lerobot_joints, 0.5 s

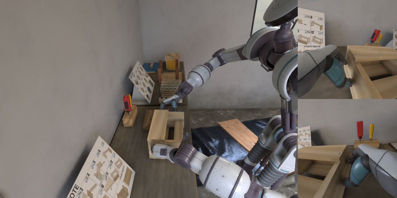R joints 47 65 -64 116 31 -23 87, 606 -172 918, 10 67 -74, 100 -7 7, 38, tips 18 17 153, 21 97 154, 8 54 93. L joints 21 44 -22 112 58 -43 37, 623 157 917, 3 -67 -74, -100 4 -8, 39, tips 18 -17 153, 21 -98 154, 9 -55 93. Torso joints 544. Base. Camera 536 945 1704, 14 -86 -49, -99 -11 -9
{"right_j1.pos": 47.1, "right_j2.pos": 65.0, "right_j3.pos": -63.9, "right_j4.pos": 116.1, "right_j5.pos": 30.5, "right_j6.pos": -23.3, "right_j7.pos": 87.4, "right_grip.pos": 32, "right_thumb_x.pos": 18.0, "right_thumb_y.pos": 16.9, "right_thumb_z.pos": 152.9, "right_index_x.pos": 21.0, "right_index_y.pos": 97.2, "right_index_z.pos": 153.9, "right_middle_x.pos": 8.5, "right_middle_y.pos": 54.5, "right_middle_z.pos": 93.0, "left_j1.pos": 21.5, "left_j2.pos": 43.7, "left_j3.pos": -22.1, "left_j4.pos": 111.9, "left_j5.pos": 57.6, "left_j6.pos": -43.3, "left_j7.pos": 37.3, "left_grip.pos": 33, "left_thumb_x.pos": 18.3, "left_thumb_y.pos": -17.3, "left_thumb_z.pos": 152.9, "left_index_x.pos": 20.8, "left_index_y.pos": -98.1, "left_index_z.pos": 154.3, "left_middle_x.pos": 8.8, "left_middle_y.pos": -54.7, "left_middle_z.pos": 92.5, "t1.pos": 543.8, "forward.pos": 0.0, "left.pos": 0.0, "turn_left.pos": 0.0}

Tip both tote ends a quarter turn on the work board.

{"right_j1.pos": 47.4, "right_j2.pos": 63.5, "right_j3.pos": -64.3, "right_j4.pos": 115.9, "right_j5.pos": 30.6, "right_j6.pos": -23.1, "right_j7.pos": 86.8, "right_grip.pos": 33, "right_thumb_x.pos": 25.4, "right_thumb_y.pos": 18.0, "right_thumb_z.pos": 153.1, "right_index_x.pos": 21.6, "right_index_y.pos": 99.0, "right_index_z.pos": 154.6, "right_middle_x.pos": 8.4, "right_middle_y.pos": 54.8, "right_middle_z.pos": 93.3, "left_j1.pos": 22.1, "left_j2.pos": 42.6, "left_j3.pos": -23.3, "left_j4.pos": 111.8, "left_j5.pos": 57.7, "left_j6.pos": -43.1, "left_j7.pos": 36.8, "left_grip.pos": 32, "left_thumb_x.pos": 24.6, "left_thumb_y.pos": -17.7, "left_thumb_z.pos": 153.6, "left_index_x.pos": 21.1, "left_index_y.pos": -98.6, "left_index_z.pos": 154.7, "left_middle_x.pos": 8.8, "left_middle_y.pos": -54.3, "left_middle_z.pos": 92.5, "t1.pos": 543.9, "forward.pos": 0.1, "left.pos": 0.0, "turn_left.pos": 0.0}
